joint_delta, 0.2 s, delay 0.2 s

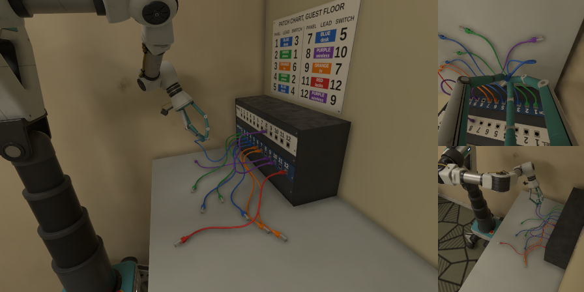R joints 96 -5 -123 102 69 -77 59, 536 113 956, 41 -22 -88, 57 82 6, 7, tips 0 -22 198, 4 1 200, -4 0 200. Torso joints 480. Base. Camera 395 -685 1262, 22 89 -40, 96 -27 -6

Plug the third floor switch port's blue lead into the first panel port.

R528509476503412574356506t500508498i486493494m515494494 B500500500
